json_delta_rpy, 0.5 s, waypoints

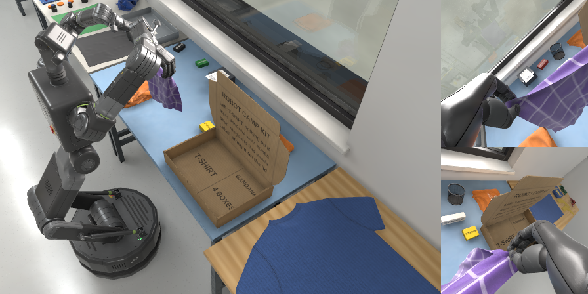R 423 -80 392, -3 4 -100, 50 -87 -5, 0, tips 16 49 121, 23 58 125, 5 55 124, -13 51 121, -28 54 110. L 424 188 393, 15 -4 -99, -97 19 -15, 0, tips 16 -47 121, 18 -58 125, 4 -53 124, -13 -51 122, -27 -53 109. Base. Camera -170 -1322 1385, 39 55 -74, 82 -57 1

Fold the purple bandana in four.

{"right": {"position": {"x": 2.8, "y": 0.5, "z": 0.0}, "rotation": {"roll": -0.3, "pitch": -0.2, "yaw": 0.5}, "thumb": {"thumb_x": 2.4, "thumb_y": 19.0, "thumb_z": -11.3}, "index": {"index_x": -3.5, "index_y": -17.9, "index_z": -7.4}, "middle": {"middle_x": 0.3, "middle_y": -6.2, "middle_z": -3.0}, "ring": {"ring_x": 0.0, "ring_y": -0.1, "ring_z": 0.0}, "little": {"little_x": 0.1, "little_y": 0.0, "little_z": 0.0}}, "left": {"position": {"x": 2.8, "y": 0.5, "z": -2.0}, "thumb": {"thumb_x": 3.2, "thumb_y": -21.2, "thumb_z": -11.7}, "index": {"index_x": 2.0, "index_y": 19.4, "index_z": -7.9}, "middle": {"middle_x": 0.7, "middle_y": 5.3, "middle_z": -2.7}, "ring": {"ring_x": 0.0, "ring_y": -0.4, "ring_z": 0.0}, "little": {"little_x": -0.1, "little_y": -0.4, "little_z": 0.0}}, "base": {"forward": -28.0, "left": -3.2, "turn_left": 0.0}}
